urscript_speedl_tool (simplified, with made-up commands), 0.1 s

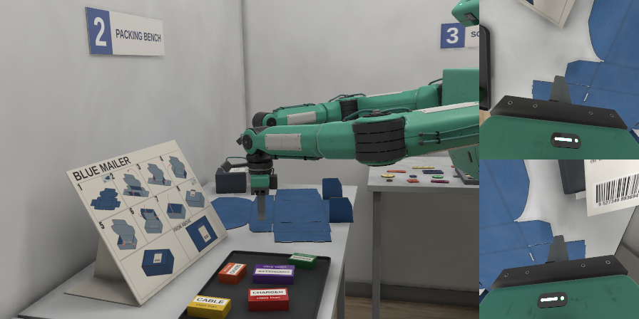R 79 396 1678, -1 100 0, 9 0 100, 0. L 43 396 1258, -1 100 0, 8 0 100, 0. Base. Camera 449, -1 19 98, 100 4 0

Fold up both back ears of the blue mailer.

right: speedl(in_tool([0.007, -0.005, 0.099, 0.00, 0.00, 0.00]), a=5)
right: rq_move(254)
left: speedl(in_tool([0.008, 0.004, 0.107, 0.00, 0.00, 0.00]), a=5)
left: rq_move(255)
set_base([0.000, 0.000, 0.00])
